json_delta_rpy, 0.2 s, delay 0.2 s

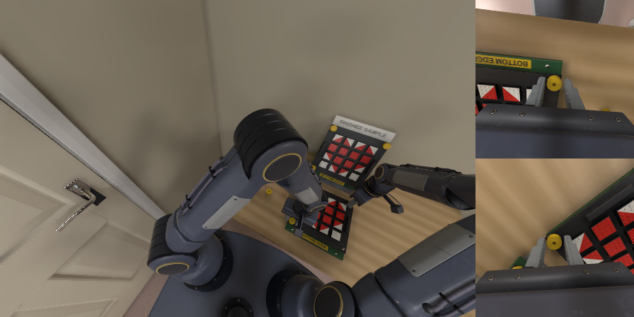R 479 -330 863, 0 0 -100, -74 67 0, 32. L 311 -102 864, 0 0 -100, 13 99 0, 32. Base. Camera 42 25 1546, 56 22 -80, 37 -93 0

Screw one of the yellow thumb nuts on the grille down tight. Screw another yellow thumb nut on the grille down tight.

{"right": {"position": {"x": 0.4, "y": 0.3, "z": 0.2}, "rotation": {"roll": 0.1, "pitch": 0.0, "yaw": 23.5}}, "left": {"position": {"x": 0.3, "y": 0.6, "z": -0.3}, "rotation": {"roll": 0.2, "pitch": 0.2, "yaw": 23.7}}}
